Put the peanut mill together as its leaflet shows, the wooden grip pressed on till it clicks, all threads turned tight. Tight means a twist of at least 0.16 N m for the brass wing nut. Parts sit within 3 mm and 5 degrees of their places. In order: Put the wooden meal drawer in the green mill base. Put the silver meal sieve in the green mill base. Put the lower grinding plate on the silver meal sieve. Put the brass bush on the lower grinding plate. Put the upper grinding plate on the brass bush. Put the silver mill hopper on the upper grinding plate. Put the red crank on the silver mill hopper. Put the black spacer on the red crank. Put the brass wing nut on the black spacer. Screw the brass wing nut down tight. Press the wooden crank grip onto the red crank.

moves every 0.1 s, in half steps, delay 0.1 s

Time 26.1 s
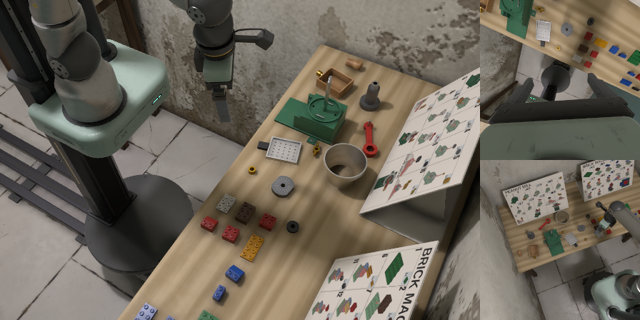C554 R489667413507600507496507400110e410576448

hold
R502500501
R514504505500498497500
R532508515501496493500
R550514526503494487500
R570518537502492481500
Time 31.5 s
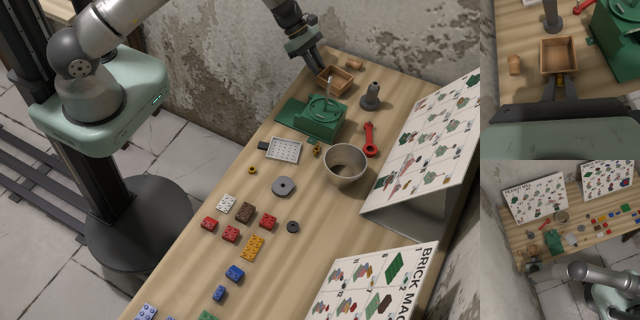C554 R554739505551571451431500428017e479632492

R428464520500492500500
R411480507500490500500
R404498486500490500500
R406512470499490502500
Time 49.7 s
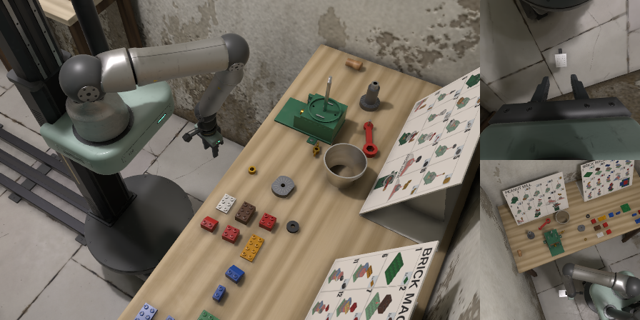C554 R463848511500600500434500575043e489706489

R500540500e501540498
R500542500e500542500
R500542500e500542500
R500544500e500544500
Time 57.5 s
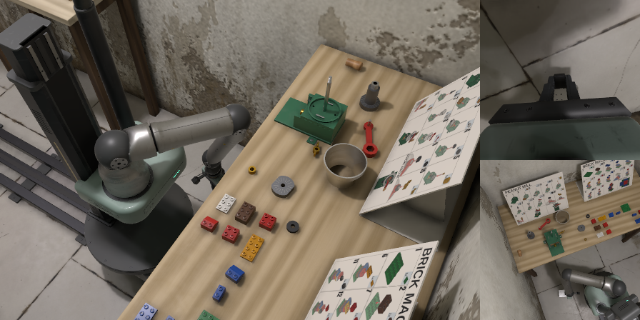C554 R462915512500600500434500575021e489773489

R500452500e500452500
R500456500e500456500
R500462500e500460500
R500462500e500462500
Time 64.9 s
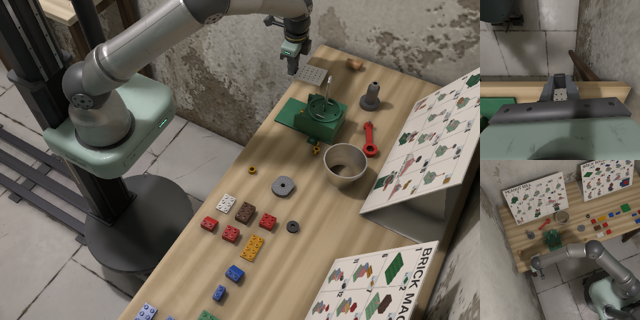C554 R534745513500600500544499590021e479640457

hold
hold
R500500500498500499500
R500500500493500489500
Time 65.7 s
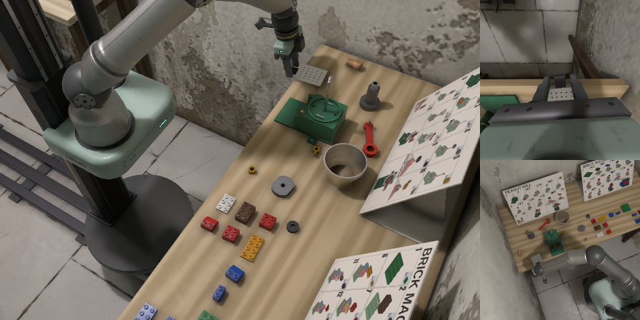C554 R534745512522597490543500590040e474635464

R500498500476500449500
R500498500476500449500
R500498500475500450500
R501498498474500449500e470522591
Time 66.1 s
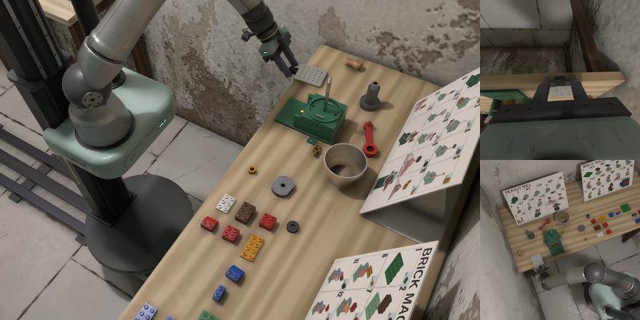C554 R534745512556579474542500591040e462629483

R503500500475500448500
R502498501476500449500
R501498498476500449500
R502496501476500449500
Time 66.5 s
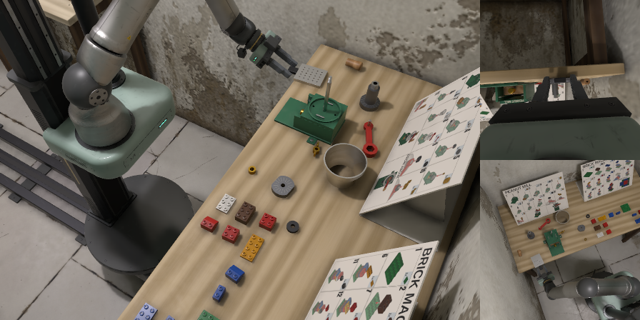C554 R534744512581546462542500591040e458636501

R502496501476500449500
R501496498476500449500
R501498498475502450500
R501498498475502450500
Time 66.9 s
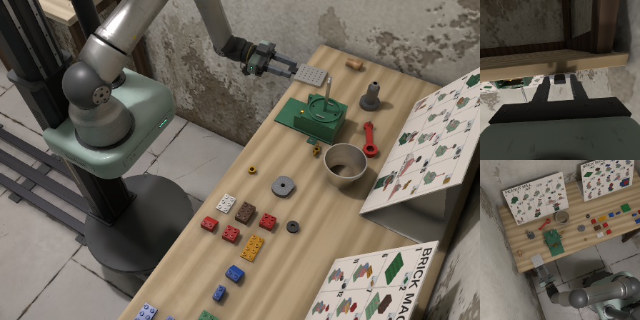C554 R535743512591504458542500591040e458653517

R501498498476500449500
R501496498476500449500
R500498500477500452500e490610535
R498500499479500461500e476594534
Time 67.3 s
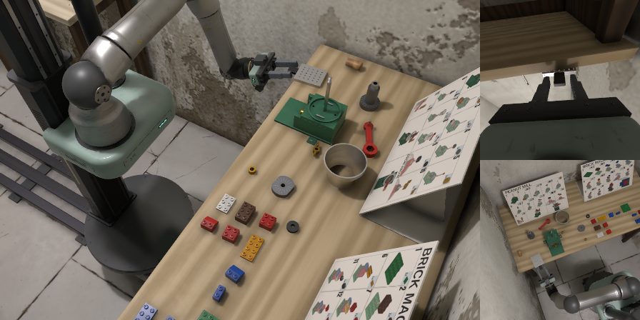C554 R535743512584462461543500591040e458676527

R498498499485500473500e475570526
R500498500492500484500e479544517
R500500500496500492500
Re488516509
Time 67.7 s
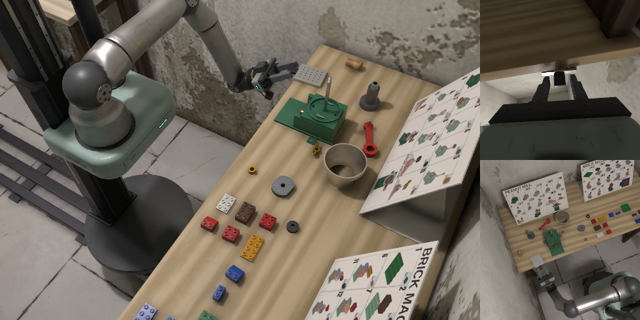C554 R535742512575444466542501591040e453693533

R501500498501502498500e484512511
R500500500e481512515
R500502500500500500500e487506510
R500500500e491504505
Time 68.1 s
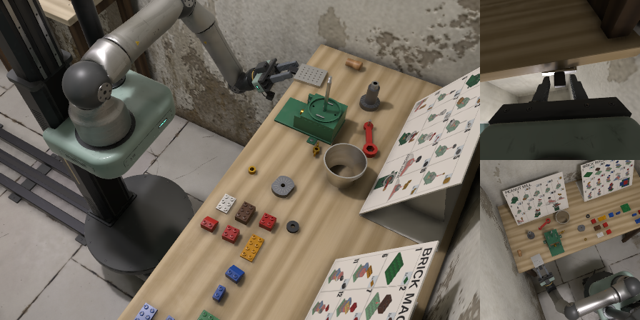C554 R535742512574443465543500590040e450696535

Re496500505
hold
hold
R500500500500500500460
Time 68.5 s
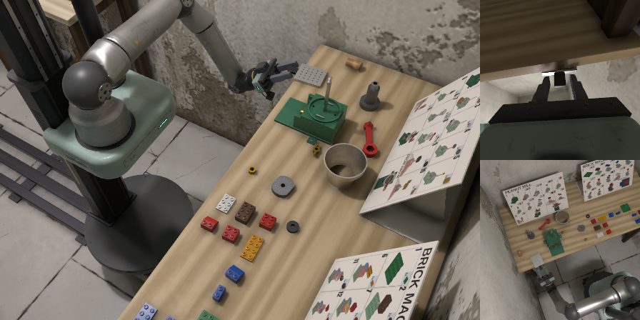C554 R535742512574443465543500590040e449696536

hold
hold
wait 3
R500498500
R500482500
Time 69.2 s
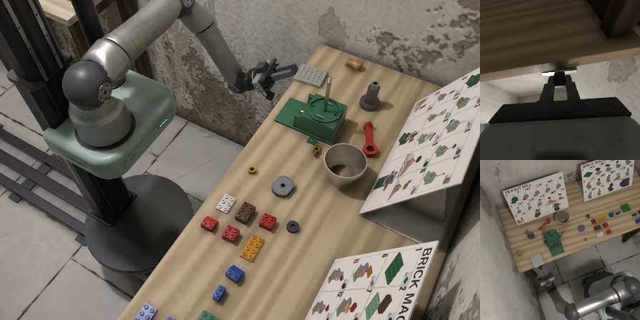C554 R535742512574443465543500590021e449696536

R498464499504500498500
R493450492517500491500
R489444484535502481500
R486450476550504475500
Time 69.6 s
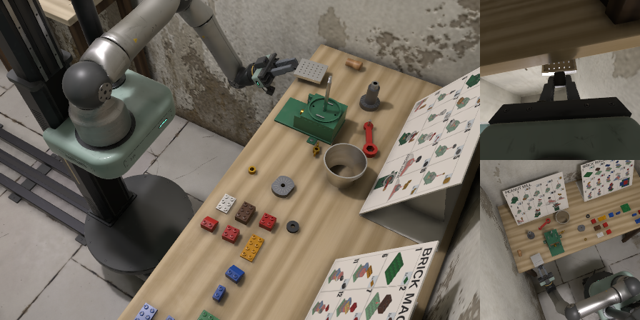C554 R535735511573443462542494590021e448689536

R482460471558504471500
R479468471562502469500
R481472472563502468500
R480476474561504467500e499446484
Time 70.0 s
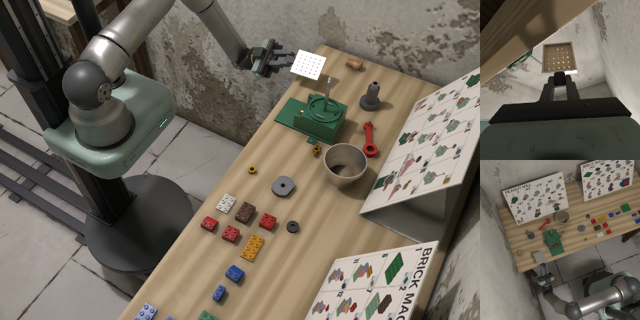C554 R531726505561451437538448577021e450677532

R478480473560504468500
R477488474560502468500
R478492473561504467500
R479498478561504467500
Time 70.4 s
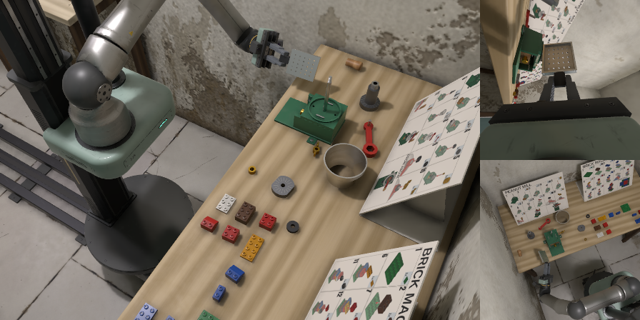C554 R526722499549473417522412542021e450663528

R477500477561502467500
R477502477561502467500
R478504480561502467500e476430466
R478506483560502465500
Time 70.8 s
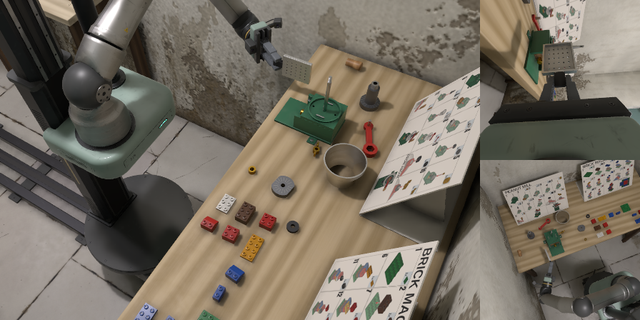C554 R521722494544503410497400495021e448647520

R478504483560502465500
R479504481560502465500
R481504482560504465500
R482504484560502465500
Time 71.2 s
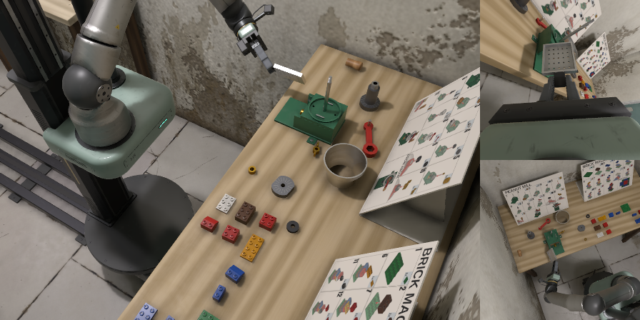C554 R516723490548532418472417451021e441632511

R482506484560502465500
R483510482560502465500
R488516480558502464500e464464465
R493522477554502466500
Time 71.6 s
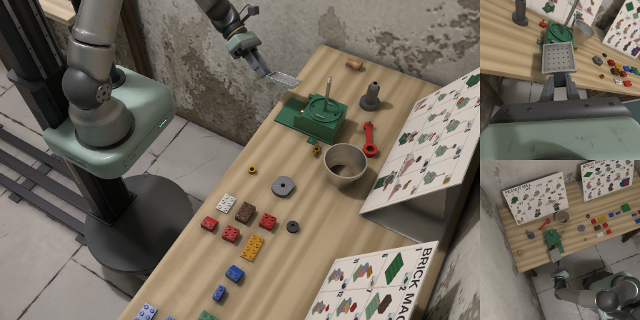C554 R512725487559552438454458422021e433619499

R498526476548502471500
R508524476532502482500
R516520482515502491500
R516514489
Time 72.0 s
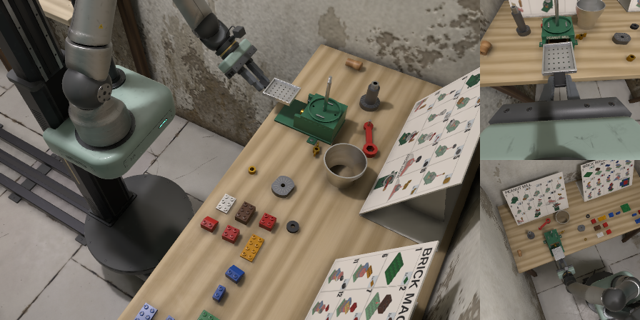C554 R512730481569557456448497414021e431616496

R511506493
R505500496
hold
hold
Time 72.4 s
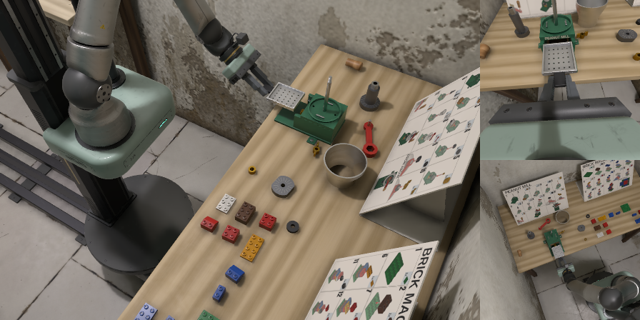C554 R514732479570557457448500415021e433618497

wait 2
R511504493502500501500
R520508488
R519510489502500501500
R513510493
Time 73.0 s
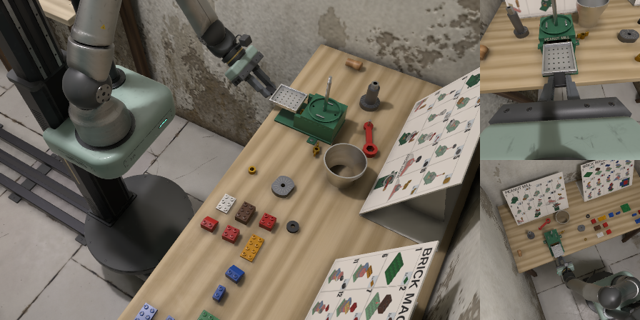C554 R517733478569558457448500415021e435618497

R515506491
R515502491
R511500493
R508498496
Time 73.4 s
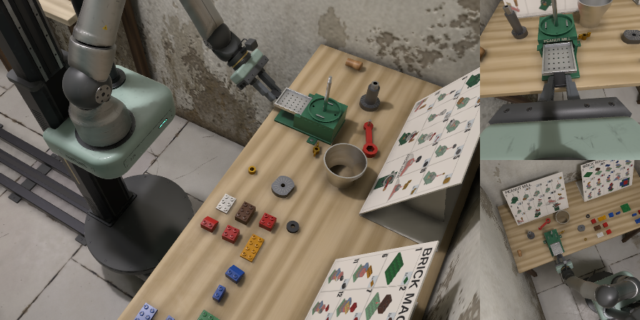C554 R520734476569558458448500415021e438620497

R504498498
R501500498
hold
hold
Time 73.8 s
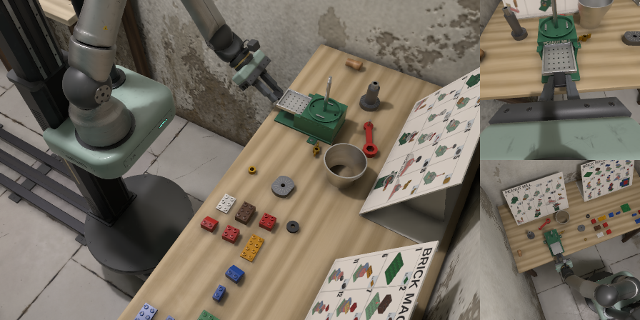C554 R521734475569558458448500415021e438620497

R513498493
R529498482
R541500476e520510500
R546500473e524514501
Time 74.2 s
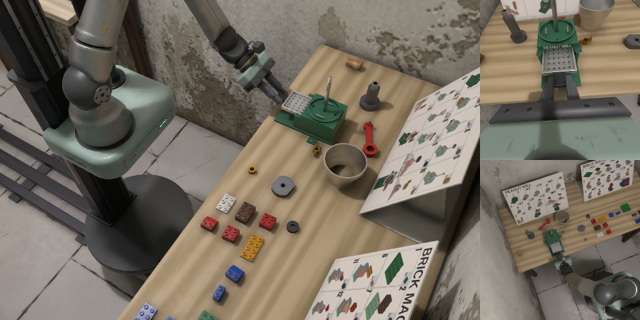C554 R525734473569558458448500415021e440621496

R548500471
R546500470
R536498477
R525498484
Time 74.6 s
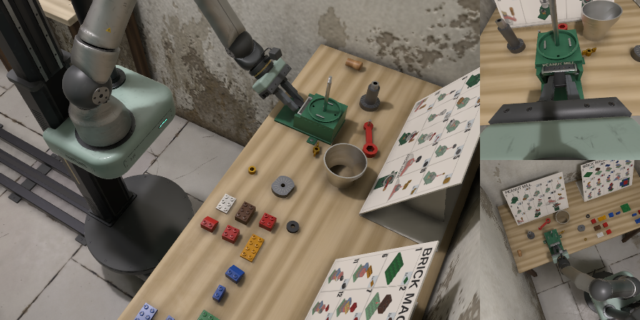C554 R536734466569558458448500415021e446624496

R516500489
R509500495
hold
R503498500
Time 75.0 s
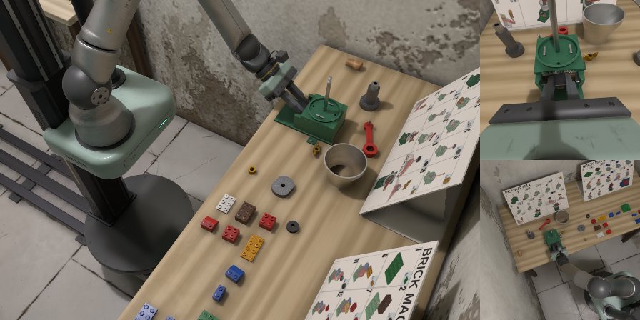C554 R539735465569559458448500415021e449625495

hold
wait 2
R503500500500500500510
hold
R501500498
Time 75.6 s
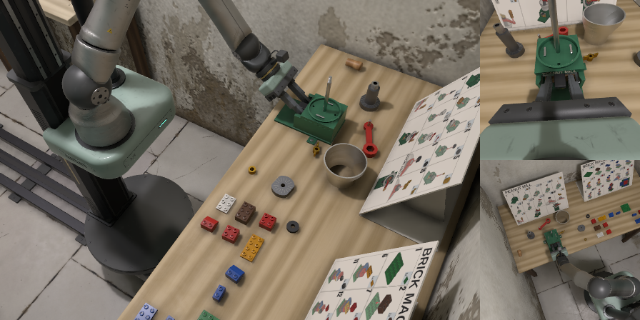C554 R539734465569559458448500415031e449625495

hold
R492494504
R477484513500502500500
R470460510500504500500
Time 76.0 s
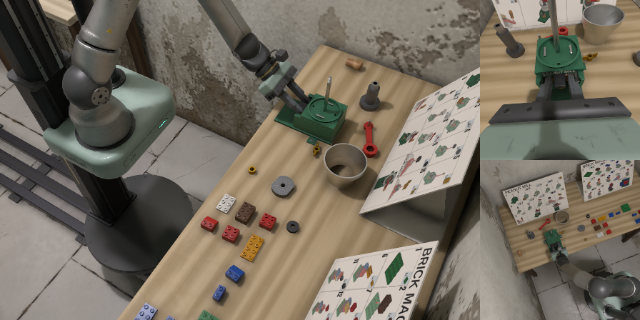C554 R538733465569559458448500415031e448624494

R472432496500508503500
R481410482502512504500
R487400475504514505500
R489402461504516505505
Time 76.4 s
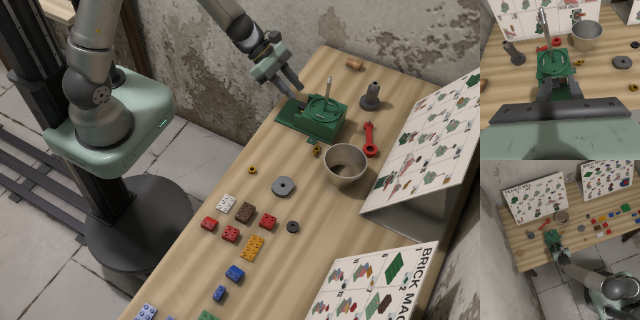C554 R532717464565560453442500419031e437615487

R487410445504520505500
R482440428505524506517
R476480410505528506500
R475516402505528506515e510502490
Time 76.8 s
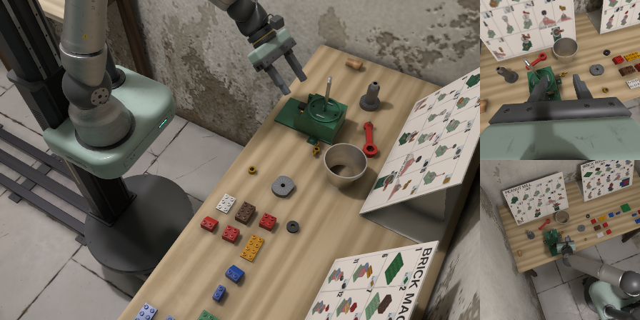C554 R529701450554565446429500429052e427607472

R475542402508528506500
R476558408508528506512
R476564410506528505500
R478568417506528505500
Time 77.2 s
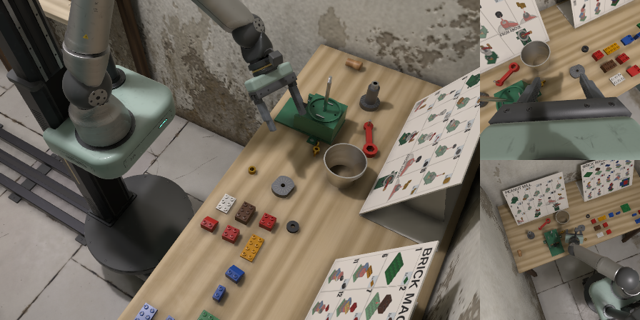C554 R523711428538571440416500446079e433608471

R479570426509528505500
R484562442508524503500
R491546463506516502500
R496530482502508501500
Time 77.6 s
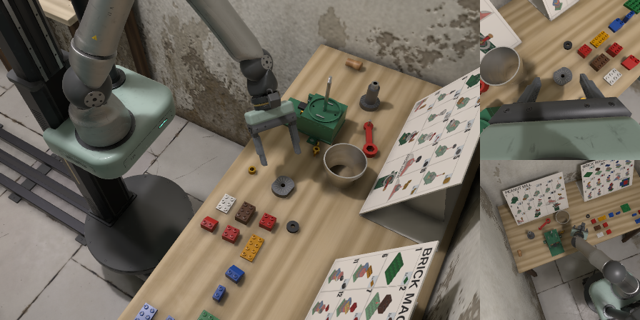C554 R519725413524575438407500464079e446614472

R499516492
R501508498500500500500
R501502498
hold
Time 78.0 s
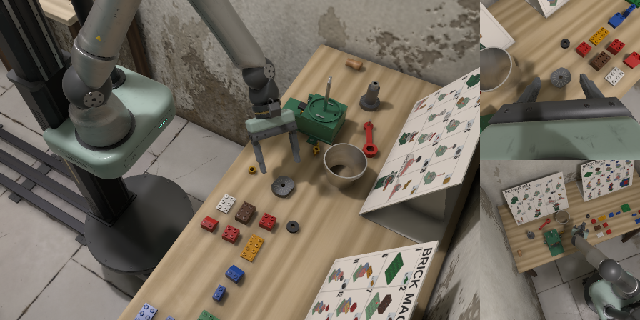C554 R519728412522575438406500466079e451617472

R500500500
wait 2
R502514494
R505528486
R509542479
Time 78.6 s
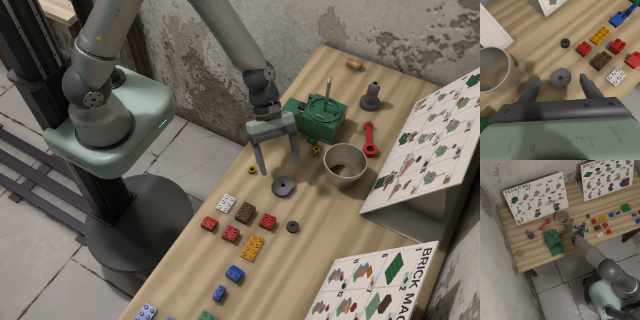C554 R520731410522575438406499466079e452618472

R508550476e547540518
R508542481e538534517
R505526486500498500500e524522511
R502514491e514514505
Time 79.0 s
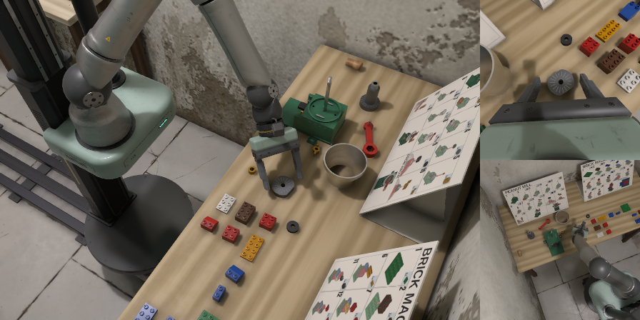C554 R521740406522575438406499466079e461625475

R502508497e508508503
Re503504502
hold
hold
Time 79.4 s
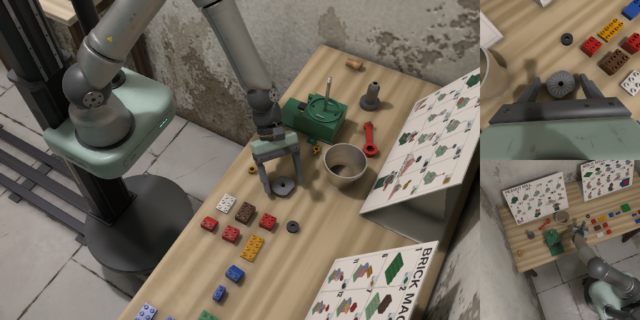C554 R522741405523575438406499465079e463627476

R500500500500500500460
R500502500500500500460
R500500500500500500460
R500500500500500500490
R500490500500500500490
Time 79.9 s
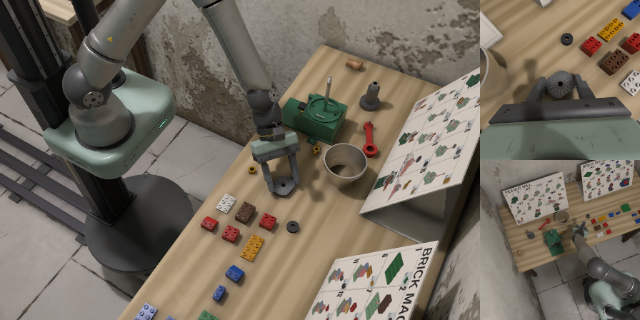C554 R522742405523575438406499465058e463627477

R500474500500498500490
R504452505500486500500
R512432514500468500500
R517416523500452500500
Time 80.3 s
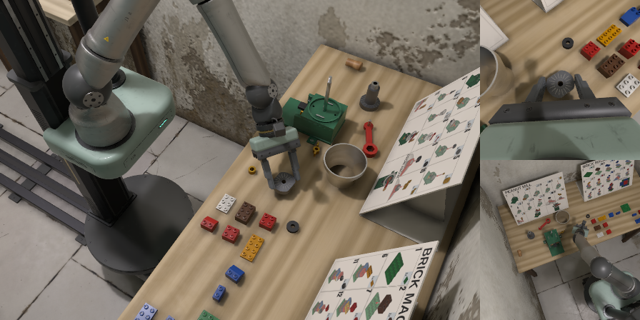C554 R522736406525575439408499461058e458623474

R521408529500438500500
R521416532501438498500
R520436530501446498500
R518448529500454500500
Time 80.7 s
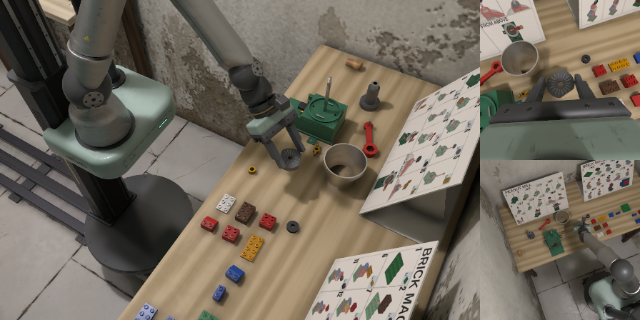C554 R526717412548575456433500426058e439610465

R518456526500460500500
R516466522500468500500
R511476521500476500500
R510480520500478500500
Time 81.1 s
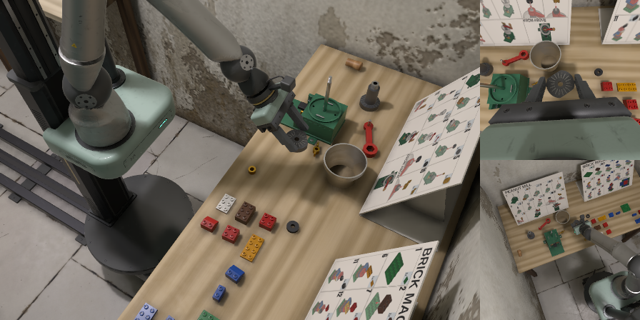C554 R530708418559576473458500409058e429605452

R510482520500478500500
R511484519500478500500
R511482521500478500500
R513482525500474500500
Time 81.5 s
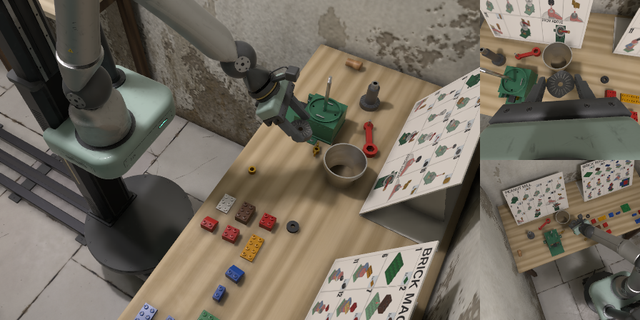C554 R532704422563576483474500403058e425604445

R515484532500472500500
R517484536500470500500
R518484539500468500500
R521482539501468498500
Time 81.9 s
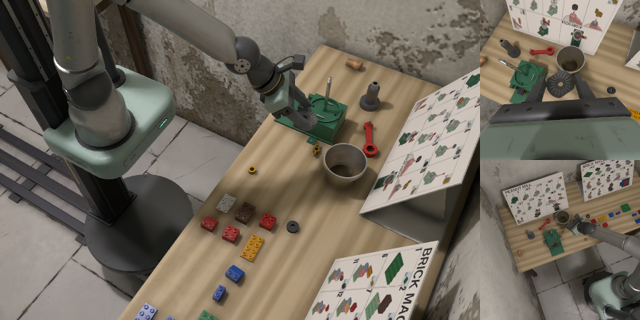C554 R536700429565576496494499400058e423605436

R529480560501456498500e510528409
R539474583500444500500e528550380
R541470585501448498500e540560389
R537474577501460498500e547558417
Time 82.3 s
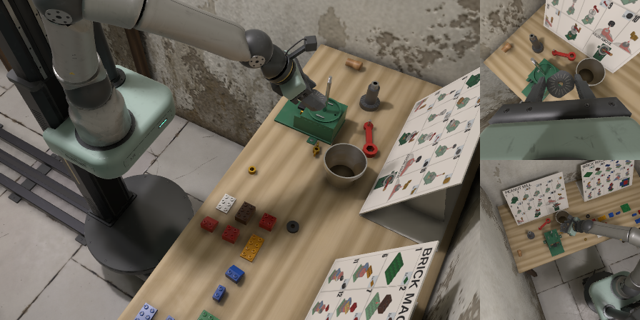C554 R542696442562576517527500404058e425611416

R527482556501476498500e542544449
R519488535501488498500e528528474
R508492522500494500500e517516488
R506496512
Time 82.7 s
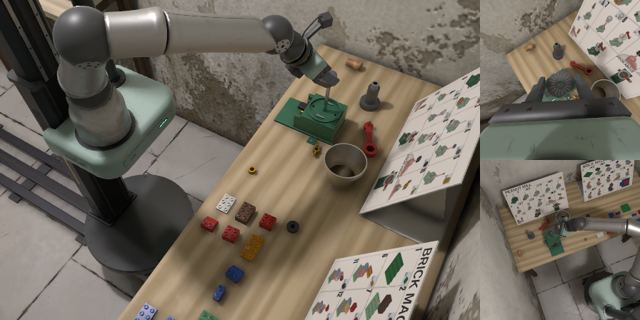C554 R548691455558575531547500412058e434621404

R504498505
hold
hold
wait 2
R511504509501498498500
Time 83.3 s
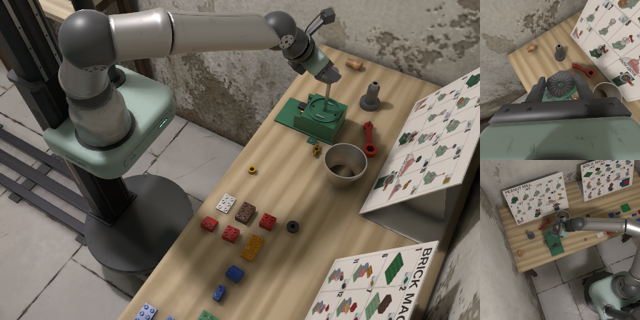C554 R549691456558576531548500412058e435622404

R522512514
R517522511500498500500
R505528504
R500534500
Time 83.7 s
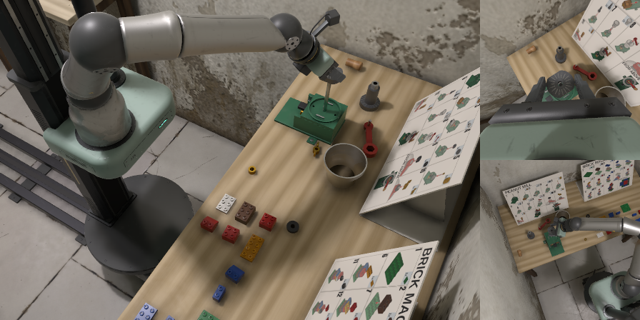C554 R552694458557575532549500413058e439624404

R500540500
R500558500
R500574500
R499582502
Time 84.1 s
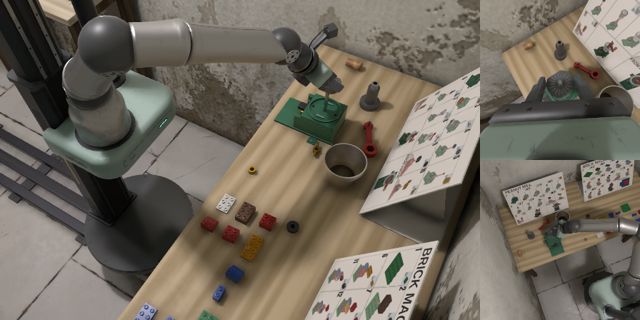C554 R552704458557575532549500413058e443626404

R498580499
R498564499
R498542499
R497524500
